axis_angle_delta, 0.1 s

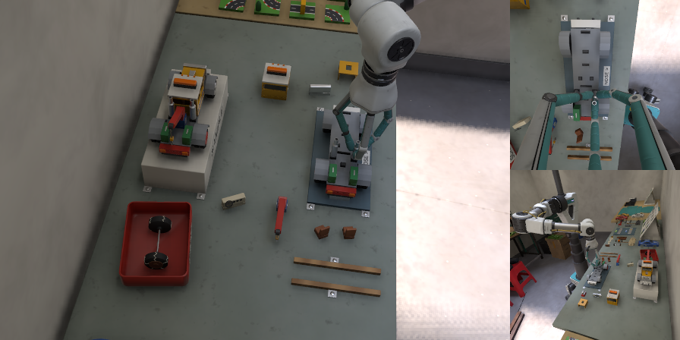R 467 -264 75, 2 -1 -100, -97 24 -2, 6, tips 0 -10 198, 8 4 199, -8 4 199. Camera 372 553 1016, 22 -58 -79, -92 -39 3

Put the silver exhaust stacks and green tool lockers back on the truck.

position: 0.0 0.0 -0.3; gripper: 1.3; thumb: 0.0 1.6 -0.6; index: -2.2 -1.3 -1.1; middle: 2.2 -1.2 -1.1
